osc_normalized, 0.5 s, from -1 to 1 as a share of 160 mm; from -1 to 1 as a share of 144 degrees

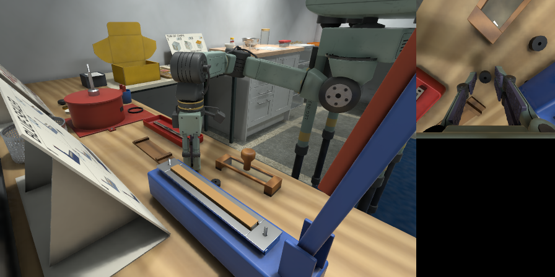R 669 -173 823, 0 0 -100, 66 75 0, 37. Base. Camera 979 268 1161, -57 -69 -46, -77 64 0

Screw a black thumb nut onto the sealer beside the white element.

[0.001, 0.000, 0.000, 0.000, 0.000, 0.002, 0.69, 0.000, 0.000, 0.000]
